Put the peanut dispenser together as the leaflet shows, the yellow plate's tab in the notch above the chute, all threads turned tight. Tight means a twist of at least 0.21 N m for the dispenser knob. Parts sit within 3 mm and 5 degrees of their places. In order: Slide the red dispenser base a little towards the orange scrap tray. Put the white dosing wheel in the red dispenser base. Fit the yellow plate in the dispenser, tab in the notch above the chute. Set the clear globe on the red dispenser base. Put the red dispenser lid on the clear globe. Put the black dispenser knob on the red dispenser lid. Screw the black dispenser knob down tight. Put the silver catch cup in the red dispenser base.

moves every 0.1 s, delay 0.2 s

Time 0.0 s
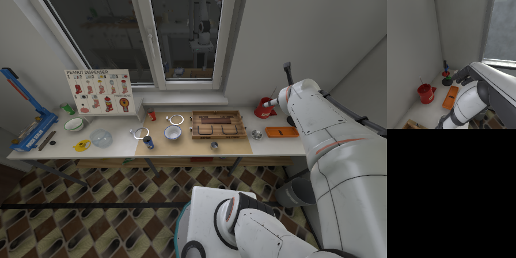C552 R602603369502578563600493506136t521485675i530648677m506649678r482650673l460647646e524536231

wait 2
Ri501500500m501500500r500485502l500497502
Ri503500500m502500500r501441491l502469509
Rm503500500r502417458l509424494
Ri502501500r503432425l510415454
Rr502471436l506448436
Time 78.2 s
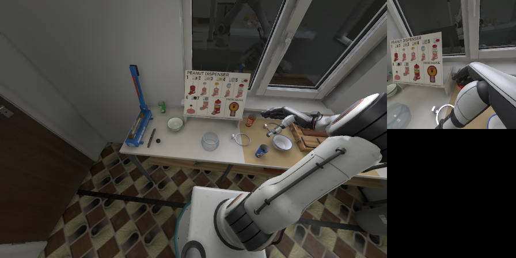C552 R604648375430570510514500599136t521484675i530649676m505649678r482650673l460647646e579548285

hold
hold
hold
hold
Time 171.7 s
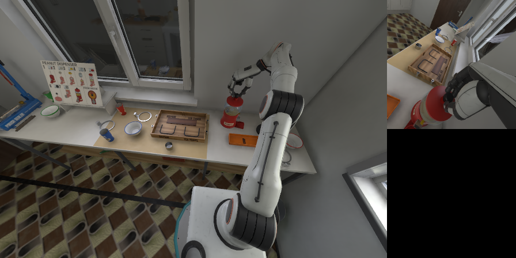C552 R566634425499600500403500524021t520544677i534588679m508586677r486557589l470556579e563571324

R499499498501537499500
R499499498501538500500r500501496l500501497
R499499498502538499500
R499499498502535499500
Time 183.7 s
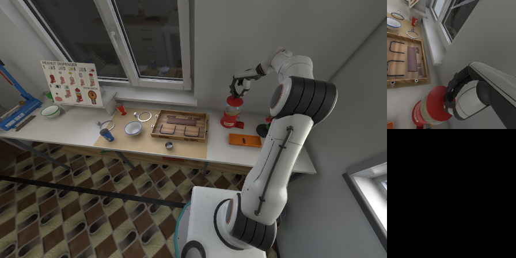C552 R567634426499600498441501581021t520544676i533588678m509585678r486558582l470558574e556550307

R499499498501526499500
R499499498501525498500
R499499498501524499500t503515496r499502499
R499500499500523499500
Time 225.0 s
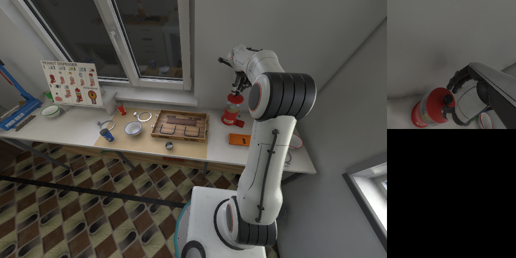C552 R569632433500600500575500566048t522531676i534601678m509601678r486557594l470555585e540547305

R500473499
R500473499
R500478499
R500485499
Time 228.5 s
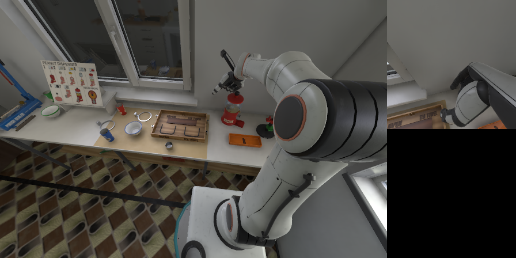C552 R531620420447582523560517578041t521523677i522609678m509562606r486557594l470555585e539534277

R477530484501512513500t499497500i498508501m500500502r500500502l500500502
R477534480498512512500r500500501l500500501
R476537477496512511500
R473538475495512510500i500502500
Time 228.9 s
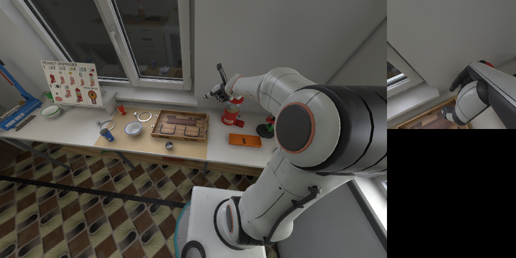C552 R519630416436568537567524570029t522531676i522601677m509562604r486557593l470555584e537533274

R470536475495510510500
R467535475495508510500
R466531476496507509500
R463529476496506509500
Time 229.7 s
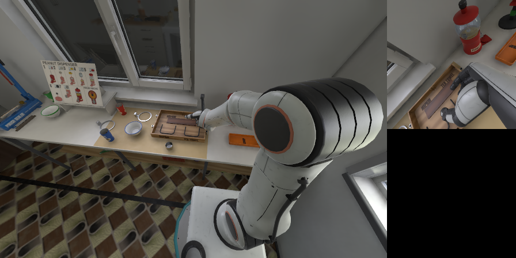C552 R490659396431553549572552546037t521526676i521607678m509562606r486557594l470555585e530534278

R457511479502502505500
R462508482505502502500
R471506485506503497500
R478505486507504494500
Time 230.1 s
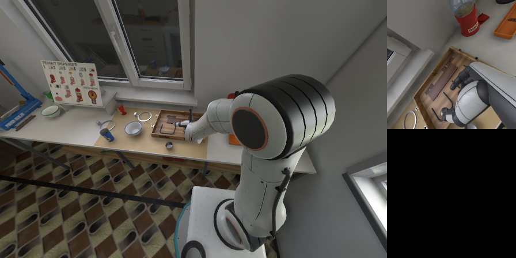C552 R471666387428545552568559543037t521526676i521607678m509562606r486557594l470555585e523536282

R482505484507505491500
R485505481506506488500
R487504477505507486500
R489504474504507485500
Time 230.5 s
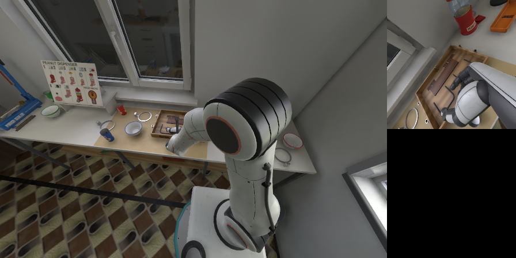C552 R461668382434545560574551544037t521526676i521607678m509562606r486557594l470555585e512539283

R491504471502507485500
R492505468499507484500
R492504465497507484500
R491504462496507485500
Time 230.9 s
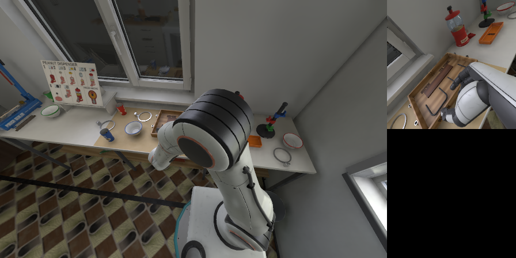C552 R456671370454555570589528537037t521526676i521607678m509562606r486557594l470555585e501542280

R491505461494506486500
R491505461493506487500
R493504469494504491500
R495503479495502494500
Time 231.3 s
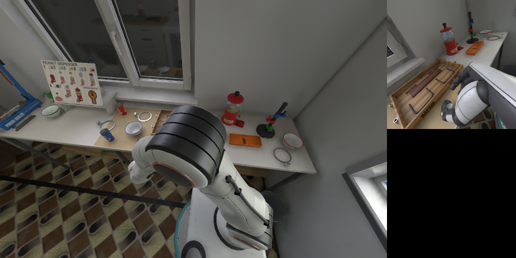C552 R454674356473566570596510528037t521526676i521608678m509562606r486557594l470555585e492546275

R498502491497501497500
hold
hold
R501499501
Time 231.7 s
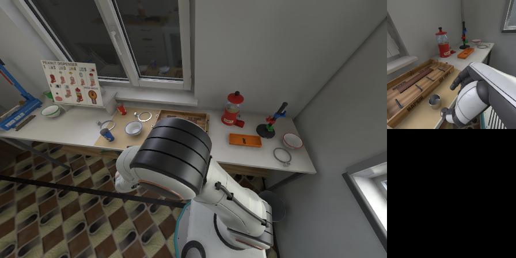C552 R452676343486574566598499522037t521526676i521608678m509562606r486557594l470555585e487548272

hold
hold
R501499501
R502499502
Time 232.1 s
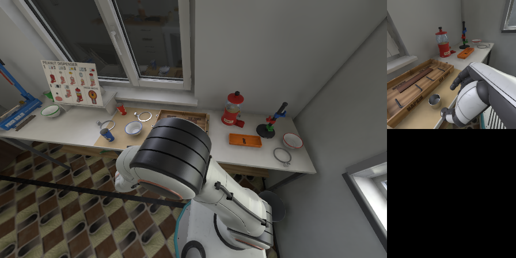C552 R452676343486574566598499522037t521526676i521608678m509562606r486557594l470555585e487548272

hold
hold
hold
R501503504
R501507509500499500500
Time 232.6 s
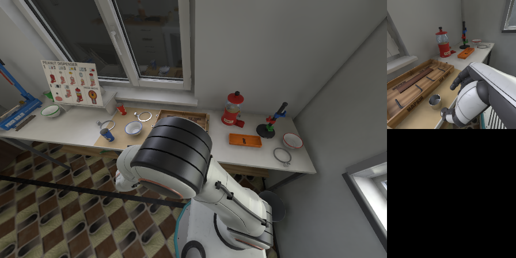C552 R452676344486574566598499522037t521526676i521608678m509562606r486557594l470555585e488548272

R502514516500497500500
R503518522500496501500
R503521526500496501500
R503521526500496500500
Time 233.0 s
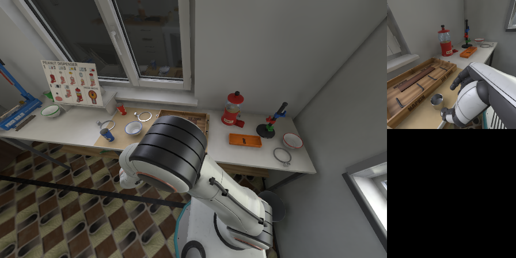C552 R453681349484574565597499525037t521526676i521608678m509562606r486557594l470555585e486550275

R501521524500497500500
R499519520500498501500
R498516516
R498512512500499500500
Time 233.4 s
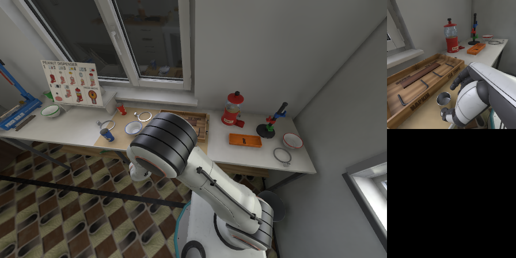C552 R453690360481574564596499529037t521526676i521608678m509562606r486557594l470555585e482556282

R499508507
R499504503
R500501501
hold
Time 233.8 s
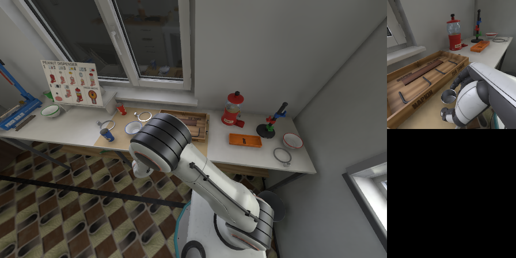C552 R452695365481574564595499530037t521526676i521608678m509562606r486557594l470555585e479560287

Rt500503500i500497500
Rt500505500i500495500
Ri500495500
Rt500504500i500495500
Rt500504500i500495500
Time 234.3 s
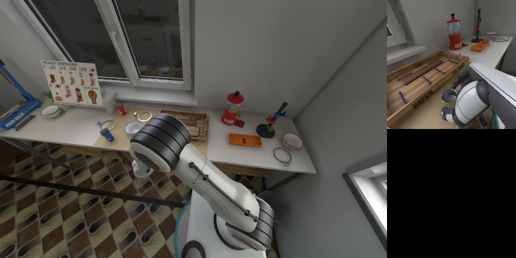C552 R452695365480574564595499530035t521528676i521606678m509562606r486557594l470555585e478561287

Ri500495500
Rt501500500i500498499
Rt501504499i501494498m500500498r500500498l501500498
Rt501509498i501490498m500499495r500500496l501500496
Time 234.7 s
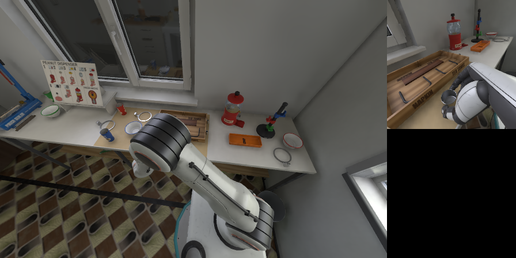C552 R452695365480574564595499530028t521532676i522601678m509562606r486557594l470555585e478561287

Rt501511498i501490498r500500496
Rm500500495r500500496l501501496
R501497500m500500495r500500496l501501496
R501494500m500500495r500501496
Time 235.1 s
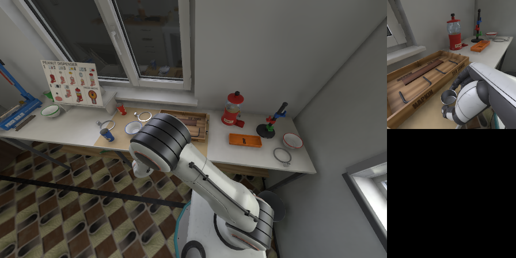C552 R452696365480574564595499530026t522533676i522599678m509561601r486557590l470556581e478561287

R501489500t500511498m500500496r500501496l500501497
R501484499m500500496r500501496l500501497
R501479499m500500496r500501496l500501497
R501476500
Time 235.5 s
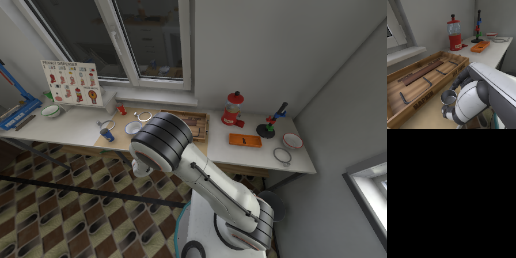C552 R452693365480574564595499530026t522533676i522599677m509561595r486557585l470557577e480559286

R501481500m500501497r499501497l500501498
R501488500
R500494500m500502498r499502498l500501498
hold
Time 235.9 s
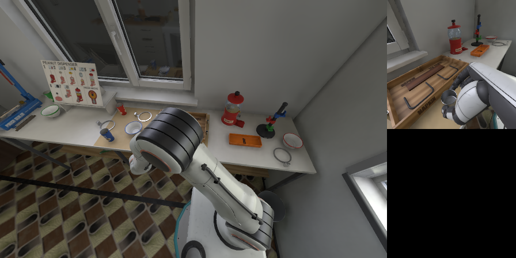C552 R452684365480574564595499530026t521533676i522599677m509561591r486558581l469558574e485554284

hold
hold
R506494504
R511489510
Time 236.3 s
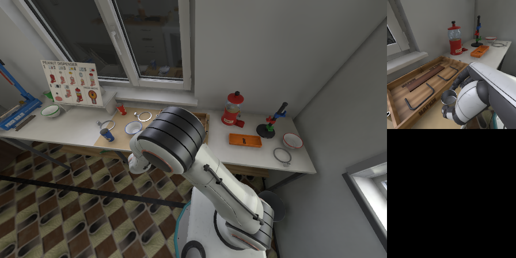C552 R451683365480574564595499530027t521533676i522599677m509563589r486560579l469559572e485553283

R519481517
R526475523
R531471527
R533471528
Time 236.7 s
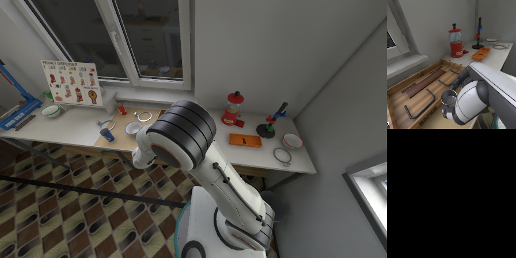C552 R456679369480574564595499530027t521533676i522599677m509563589r486560579l469559572e490550284

R536471528
R538472527501500500500
R540475525501499500500
R541476524
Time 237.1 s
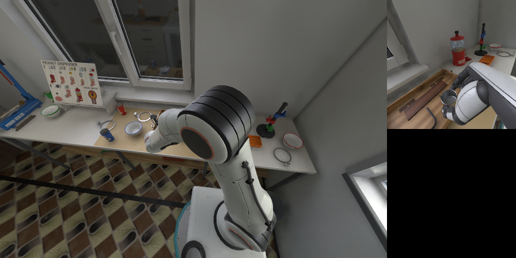C552 R472665383480575563595500531027t521533676i522599677m509563589r486560579l469559572e504543284

R544479522
R546482520
R548486517500500500500
R549489516
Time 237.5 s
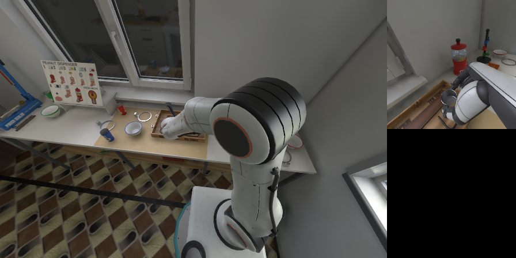C552 R490655394478574563595500532027t521533676i522599677m509563589r486560579l469559572e516537281

R552493513501500500500
R553498510
R553503506501500500500
R553507504501499499500
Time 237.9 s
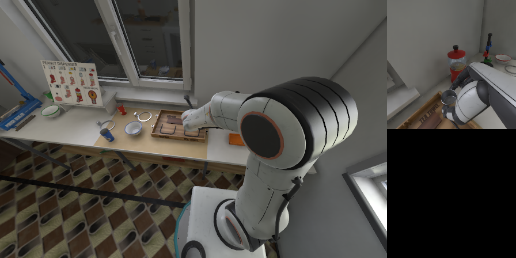C552 R511652400477574563594500534027t521533676i522599677m509563589r486560579l469559572e526535278

R552511501
R552515499500500500500
R550518497
R549521496500500500500
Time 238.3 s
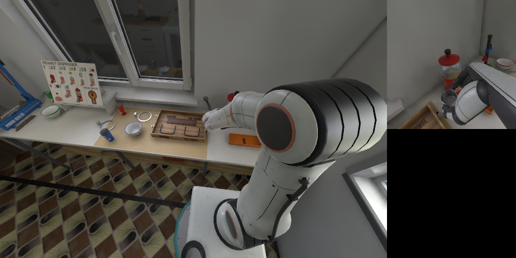C552 R534655402476574563593500536027t521533676i522599677m509563589r486560579l469559572e532534278

R548524496
R547526495501499500500
R546527496
R546528497500500500500
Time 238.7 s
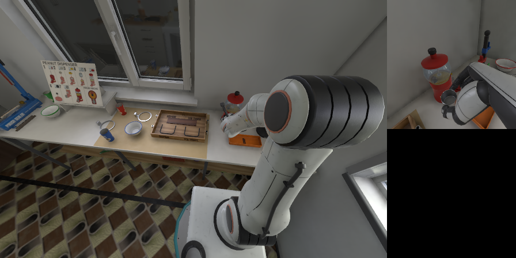C552 R552663401475574562593501537027t521533676i522599677m509563589r486560579l469559572e537536284

R545528501500499500500
R544527505
R544525512501499500500
R542520519
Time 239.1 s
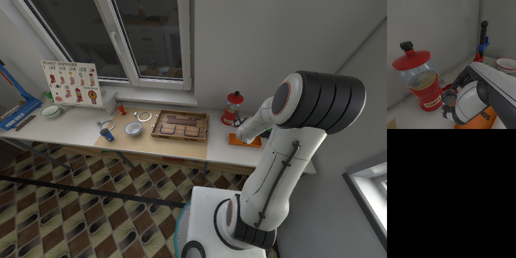C552 R572675400473574561592501540027t521533676i522599677m509563589r486560579l469559572e547541295

R538513526500499499500
R531506531500499499500
R521500527
R511498519500500500500
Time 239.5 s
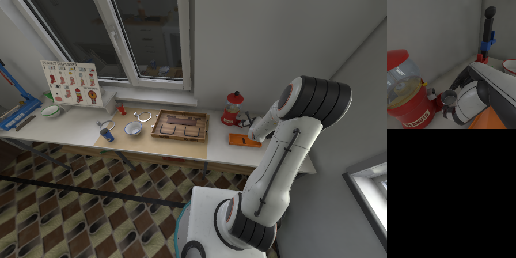C552 R592685410471574561591501542027t521533676i522599677m509563589r486560579l469559572e559550305

R504498509
hold
hold
hold
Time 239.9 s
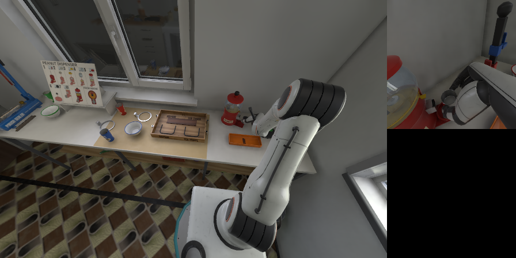C552 R596685416470574560590501543027t521533676i522599677m509563589r486560579l469559572e562553308

hold
hold
R499499499
hold
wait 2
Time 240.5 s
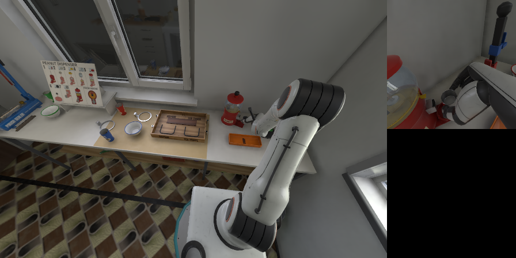C552 R596685416471574560590501543027t521533676i522599677m509563589r486560579l469559572e562554309

R499502499
R499506500
R498510502500499499500
R498512502
R499511501
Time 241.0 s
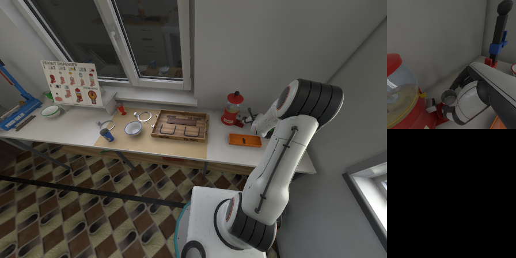C552 R596686417471574560590501543027t521533676i522599677m509563589r486560579l469559572e562554310

R499509500
R500507500
R500507499
R500504499
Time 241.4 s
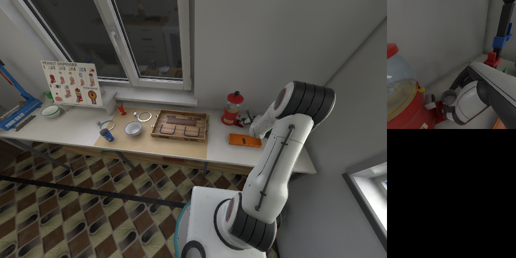C552 R595691418471574560590500544027t521533676i522599677m509563589r486560579l469559572e563558313

R499503499
hold
R500500499
hold
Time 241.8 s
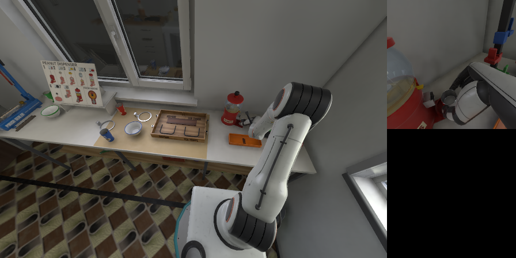C552 R595694418471574560590500543027t521533676i522599677m509563589r486560579l469559572e564559314

hold
R498499500
R497499500
R495499502
R494499503
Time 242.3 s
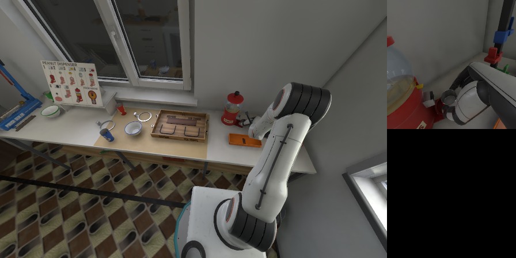C552 R595694418471574560590500543027t521533676i522599677m509563589r486560579l469559572e564560315

R493499503
R493499503
R494499502
R495500501
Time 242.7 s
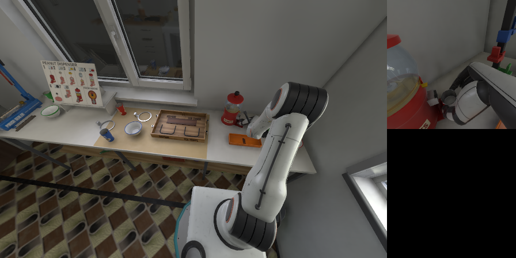C552 R593694419471574560590500543027t521533676i522599677m509563589r486560579l469559572e563560315

R497500501
R499500500t501508498i501493499r500501500
Rt500503500i500498500
Rt500499500i500501500r500499500
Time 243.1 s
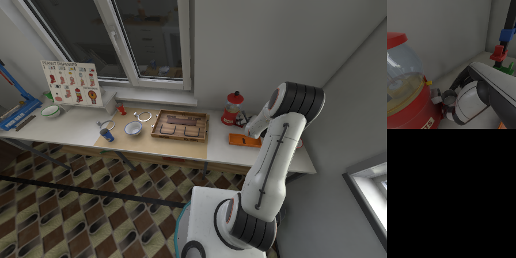C552 R591694420471574560590500543027t521533676i522599677m509563589r486560579l469559572e561560316

Rt500499500i500501500r500499500
Rt500498500i500502500
Rt500498500i500502500
Rt500496500i500504500
Ri500504500m500499504r500499503l500499502
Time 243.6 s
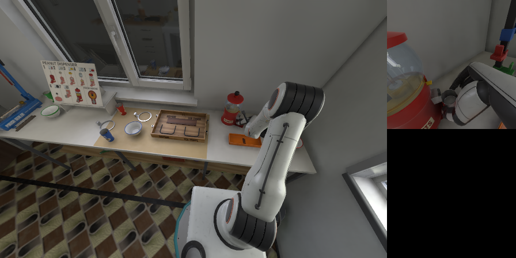C552 R591695420471574560590500543031t521530676i522601678m509563589r486559580l469559572e562560316

Rt500497500i500503500m500499508r500498508l500498505
Ri500502500m500499508l501496506
Rm500500509l501498507
Ri500501500m500500508r500500503
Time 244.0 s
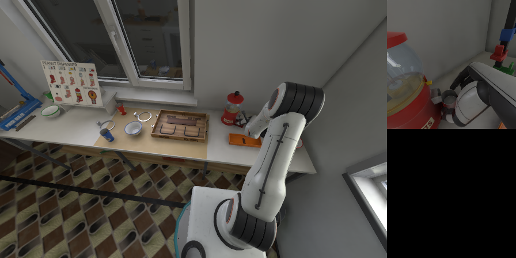C552 R591695420471574560590500543036t521527676i522606678m509562595r486557585l469557576e562560316

Rr500500503l501500505
Rm500500503r500500503l501500503
Rr500500503l501500503
Rr500500503
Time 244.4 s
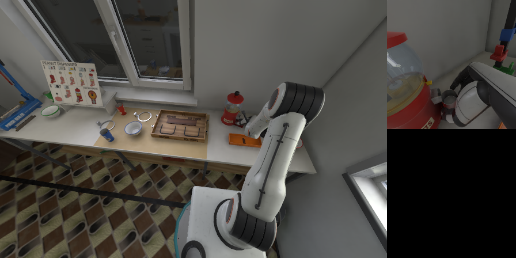C552 R591695420471574560590500543037t521526676i522607678m509562604r486557589l469556582e562560316

R501495497
R502491494
R504484489r500500501
R505478485
R504472480
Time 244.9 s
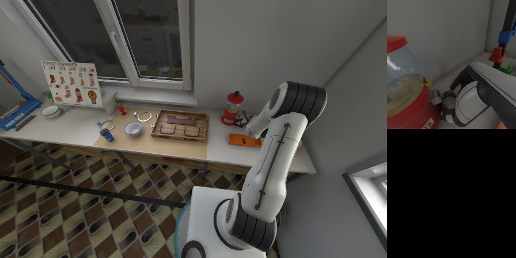C552 R591693419471574560590500543037t521526676i522607678m509562605r486557593l470555585e561559315

R502470476
R500468473499499500500
R498466472
R498463472
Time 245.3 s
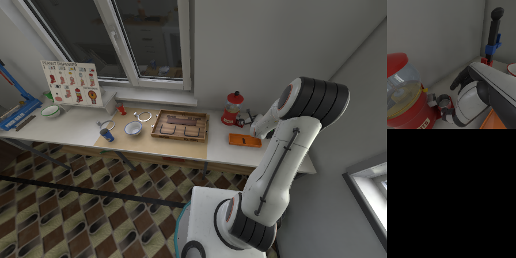C552 R593682411471574560590500543037t521526676i522607678m509562605r486557594l470555585e559550305

R498463474
R499464476
R499467478
R498474484
